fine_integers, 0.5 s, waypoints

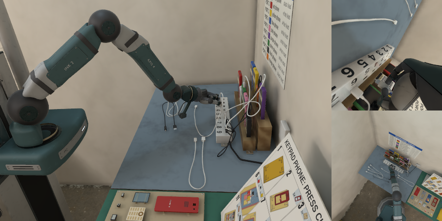R 659 376 92, 95 -7 -31, 3 99 -15, 4, tips 18 33 107, 18 59 109, 6 45 63. Base. Camera 611 -655 606, -17 87 -46, 99 13 -11
65921,37582,9208,-816,18847,-1644,350,1784,3313,10660,1814,5854,10867,619,4472,6279,0,0,0

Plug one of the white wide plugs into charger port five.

67366,37376,7096,-710,18832,-1806,0,2016,5172,9573,2225,4024,9631,619,4474,6270,0,0,0
